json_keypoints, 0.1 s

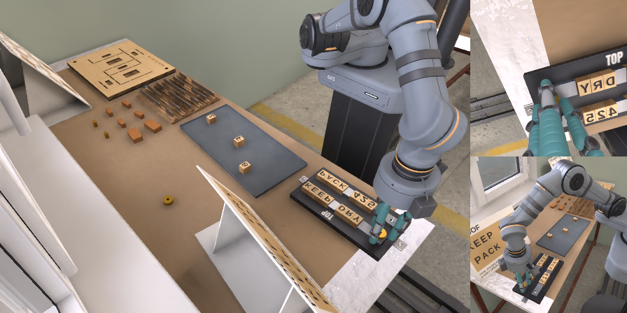R 442 332 842, -1 -1 -100, 45 -89 0, 35. Base. Camera 948 442 1474, -48 -55 -69, -74 68 -3
{"arm": {"points": [443.5, 332.6, 961.5, 429.9, 356.1, 841.5, 454.5, 307.3, 841.6]}, "base": [0.0, 0.0, 0.000]}

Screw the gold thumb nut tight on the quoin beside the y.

{"arm": {"points": [443.8, 333.8, 961.5, 420.3, 348.0, 841.5, 464.1, 315.3, 841.5]}, "base": [0.0, 0.1, 0.000]}
